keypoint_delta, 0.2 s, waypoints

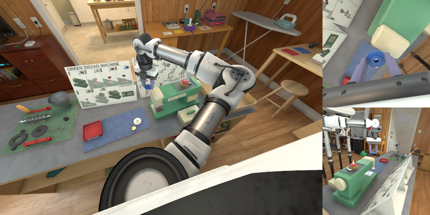R -75 419 469, 0 100 0, 93 0 -37, 41. Base. Camera 672, 0 80 60, 100 0 0

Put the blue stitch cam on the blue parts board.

R455520485507500496489500503 B500500500
